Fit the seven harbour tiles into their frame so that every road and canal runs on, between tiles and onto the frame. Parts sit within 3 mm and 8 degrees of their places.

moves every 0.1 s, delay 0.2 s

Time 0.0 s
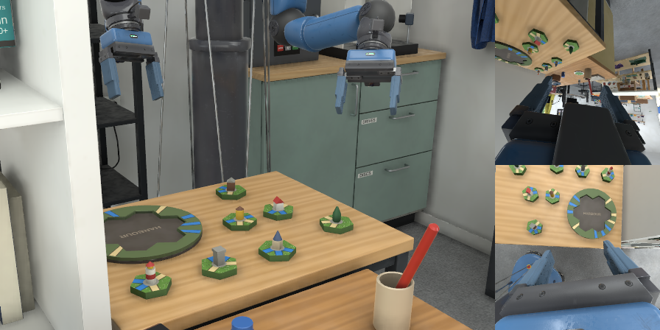C519 R446571557521588456431482430094e422546657 L558575551482569430595493469094e526548659

hold
B503499496
B509496485
B517491471
B525487459
B529485453
B530485451
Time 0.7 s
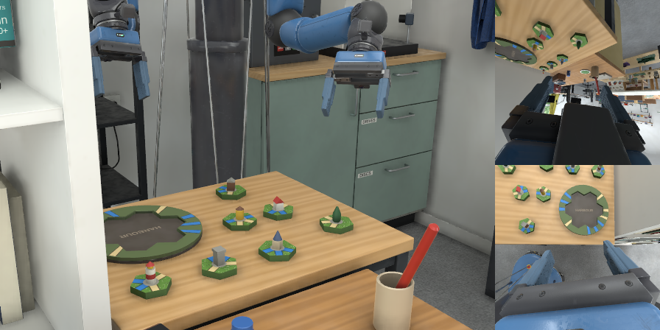C519 R428570553516587454425481437094e415546655 L539575536475569432591493459094e519548648

B528485454
B523488462
B514492474
B506497488
hold
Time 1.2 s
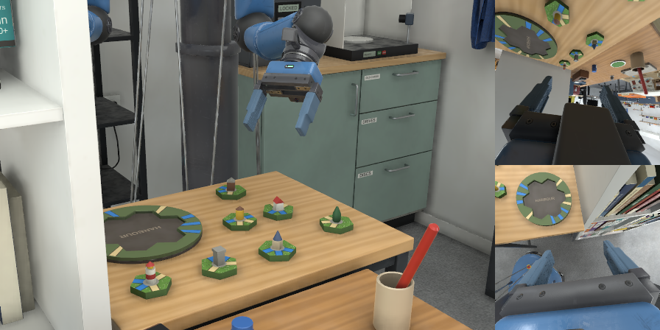C519 R400571549510588453416482448094e402546652 L507576516466569437584493447094e503548629

hold
hold
hold
hold
hold
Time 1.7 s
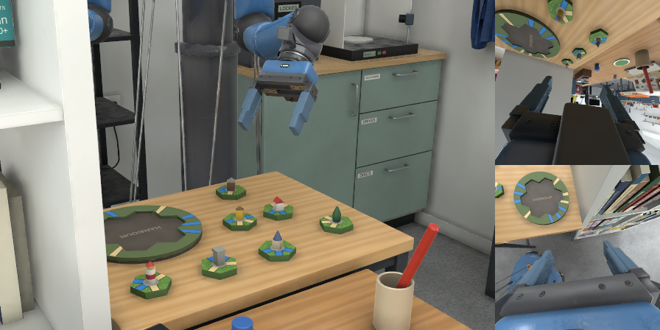C519 R402571550510588453416481448094e402546653 L509575517465569436584493447094e503548629

hold
R501499501
hold
R501500501
R495507509497500496500 L501504498500501497500
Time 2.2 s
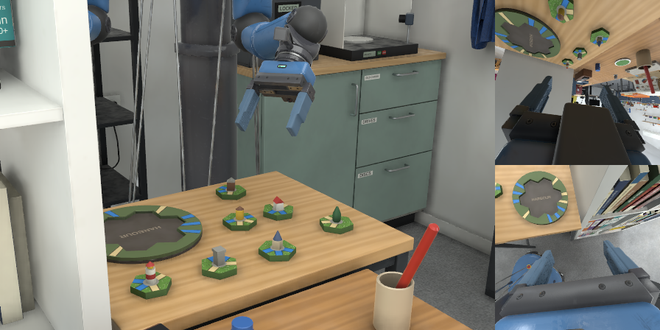C519 R401571550510588453416481448094e402546653 L509575517466569436584493447094e503548629

R488515520494500492500 L501509496501502494500
R486515526492501490500 L501513494502504490500
R488510526490502490500 L502517493502506487500
R493505517493502494500 L504519492502507485500
R498502506 L505520490502507484500
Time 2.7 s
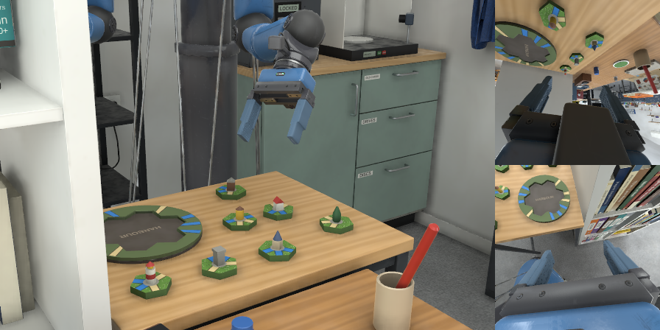C519 R395577561521578442413488452094e403548669 L509582514473576441578480440094e504548626

L504520489503508484500
L503518489503509484500
L502516489502509484500
L502513490502509484500
L502512492502509484500
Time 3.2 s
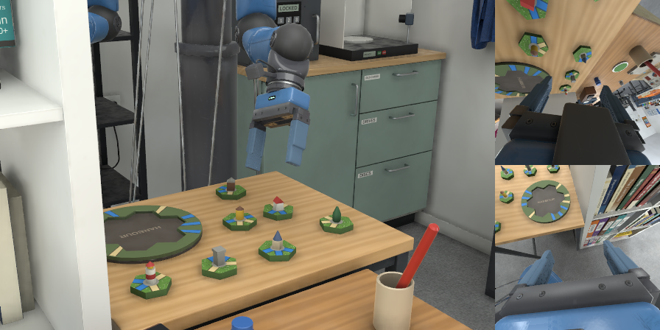C519 R395577561521578441413488452094e404548671 L511592508488584447560464429094e505547619

L501511491502509485500
L501510491502509485500
L501508490502510485500
L500507490502510485500
L499506489502510485500
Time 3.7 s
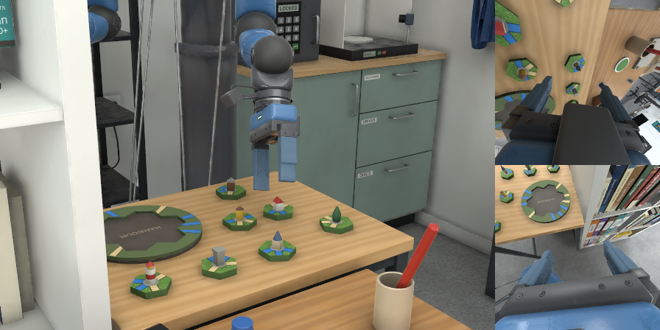C519 R395577561521578441413488452094e404548671 L512598503506587452530452417094e504546612

L498505490502510485500
L497503490501511485500
L497502490501511486500
L497501490502510486500
L496500489502511485500
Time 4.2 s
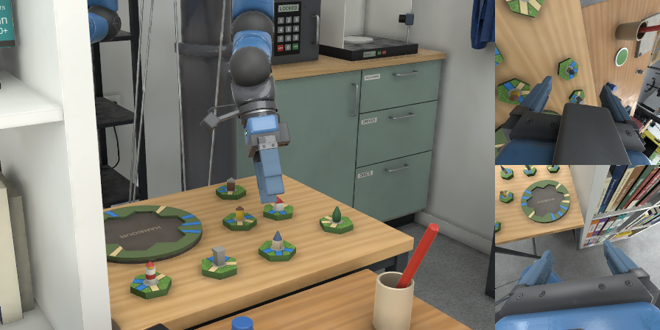C519 R395577561521578441413488452094e404548671 L511601497519585452501451413094e503545605

L494500489502511485500
L493499489502511486500
L493498489502511486460
L492496489501511486460
L491496489501511486460
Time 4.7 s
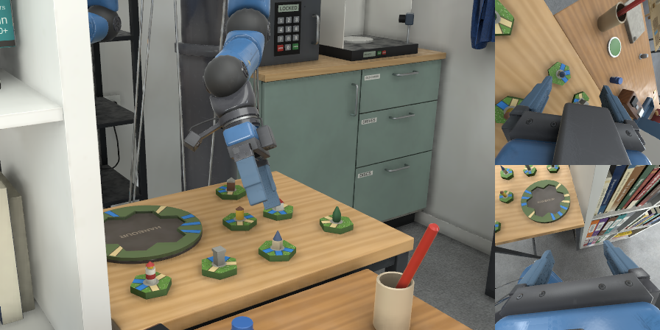C519 R395577561521578441413488452094e404548671 L508600491533580450469459414094e499543599

L490495489501512486500
L489495489502512486460
L488494489502511486469
L487493488501511486500
L486493489501511486500
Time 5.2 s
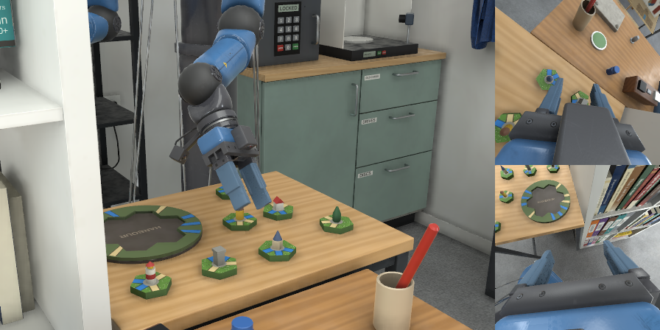C519 R395577561521578441413488452094e404548671 L501597484542570443439476425038e495541594

L485492489501511486500
L485493490502511487500
L485493491501510488500
L487494493501508490500
L490495495501506492500
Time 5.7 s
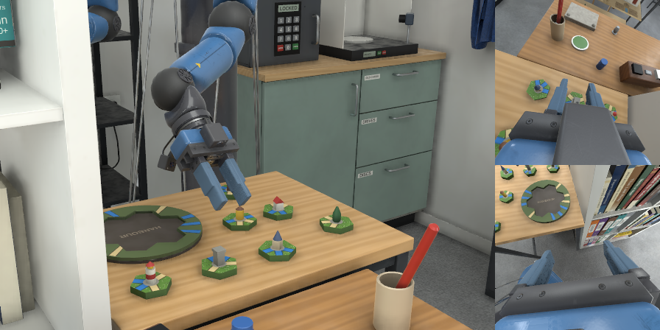C519 R395577561521578441413488452094e404548671 L493594478547561435421495439038e491538590

L495496497500504496500
hold
L500500501500500500500
hold
L500500500
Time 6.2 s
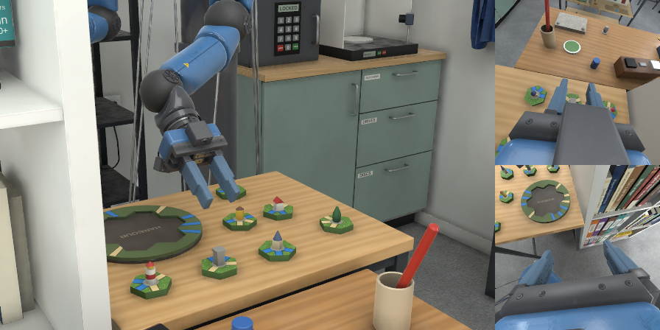C519 R395577561521578441413488452094e404548671 L491593477547558434418500443038e489537589

R500504500e500504500 L500504500e500504500
R500511500e500512500 L500511500e500512500
R500519500e500518501 L500519500e500519500
R500523500e500521501 L500523500e500520499
R500523500e500520501 L500523500e500520499
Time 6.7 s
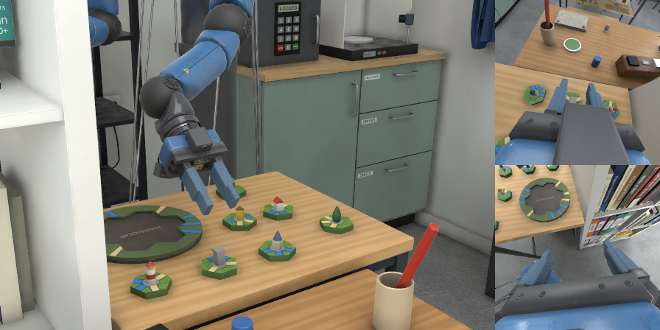C519 R395584561521578441413488452094e404552671 L491599477547558434418500442038e489542589

R500519500e500520500 L500519500e500520500
R500512501e500518500 L500512500e501518502
hold
hold
hold
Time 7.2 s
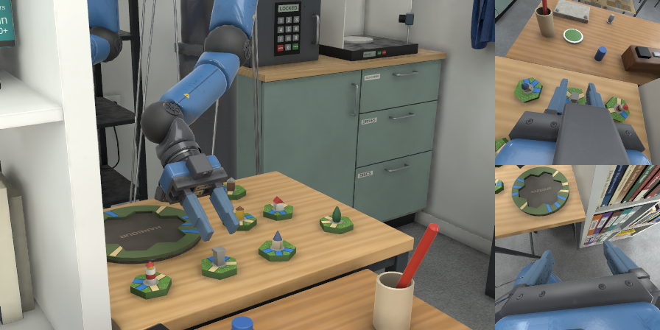C519 R395591561521578441413488452094e404562672 L491606477547558434418500443038e489551589

hold
hold
L500505500
L499511501
L499515501
L500517500
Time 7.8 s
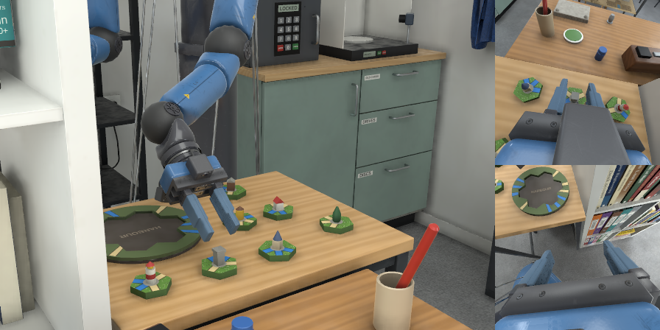C519 R395591561521578441413488452094e404561672 L491608477547558434418500442038e489551588

L500515500
L500513501500500500462
L500508501
L500504500
hold
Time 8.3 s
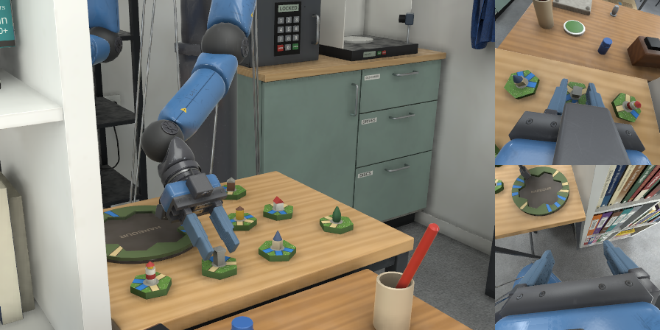C519 R395591561521578441413488452094e404561672 L491616477547558434418500442033e488549585

hold
hold
hold
hold
L498496502500505500500
L495492505500510500500
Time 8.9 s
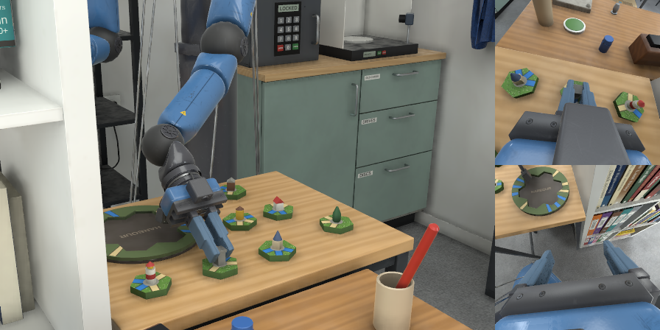C519 R395591561521578441413488452094e404561671 L491617477547558434418500442016e488549584

L492487509500514500500
L491484512500517500500
L490485514499518500500
L488489515499518500500
L488494515499518500500
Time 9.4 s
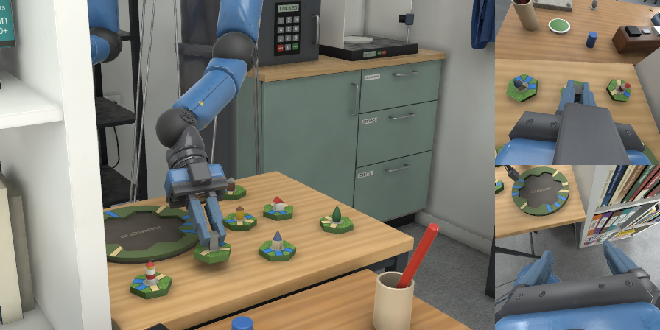C519 R395591561521578441413488452094e404561671 L486609483524558422405500470016e495557601

L488498515500518500500
L488500516500518500500
L488501517500518500500
L488500518500518500500
L488500517500518500500
